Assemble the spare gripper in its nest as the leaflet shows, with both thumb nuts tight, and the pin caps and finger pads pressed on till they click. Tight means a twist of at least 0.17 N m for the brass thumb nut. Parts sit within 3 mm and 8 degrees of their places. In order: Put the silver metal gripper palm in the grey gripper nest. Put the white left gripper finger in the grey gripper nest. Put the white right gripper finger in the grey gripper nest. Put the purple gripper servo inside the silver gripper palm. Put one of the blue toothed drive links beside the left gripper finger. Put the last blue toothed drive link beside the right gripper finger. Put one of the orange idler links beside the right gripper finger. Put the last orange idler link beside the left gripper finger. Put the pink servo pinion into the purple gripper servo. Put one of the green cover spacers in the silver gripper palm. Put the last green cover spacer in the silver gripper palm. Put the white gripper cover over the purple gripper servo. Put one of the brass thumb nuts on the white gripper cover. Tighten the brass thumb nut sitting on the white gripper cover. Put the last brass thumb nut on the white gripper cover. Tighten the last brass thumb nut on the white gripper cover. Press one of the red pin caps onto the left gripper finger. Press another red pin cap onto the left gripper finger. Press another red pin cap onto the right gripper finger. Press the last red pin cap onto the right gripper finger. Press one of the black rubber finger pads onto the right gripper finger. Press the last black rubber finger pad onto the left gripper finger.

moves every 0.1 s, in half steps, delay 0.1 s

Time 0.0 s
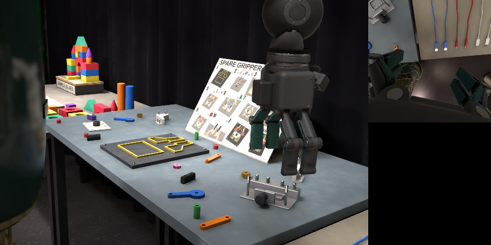C514 R539555406501600501522501402112e467402409

hold
B500500501
B500500505
B500500511
B500500517
B500500522
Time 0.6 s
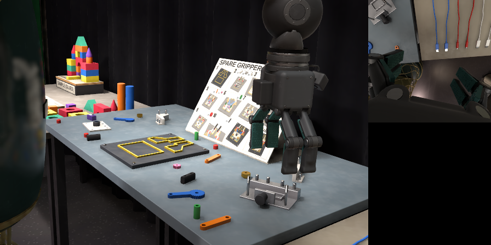C514 R540555408501600501523501403112e467402410

R500500502 B500500526
B500500532
R500500502 B500500537
B500500541
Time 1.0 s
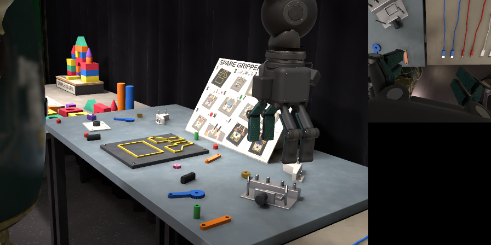C514 R541555421501600501531501405112e469402417

B500500546
B500500551
R500498502 B500500555
B500500559
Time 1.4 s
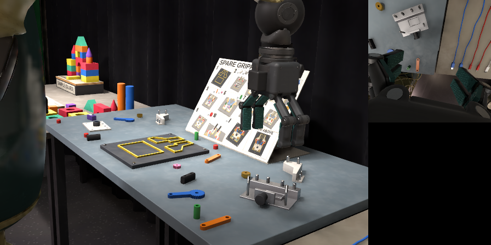C514 R542556443500600501544501410112e471402429

R500500502 B500500563
B500500567
B500500570
B500500573
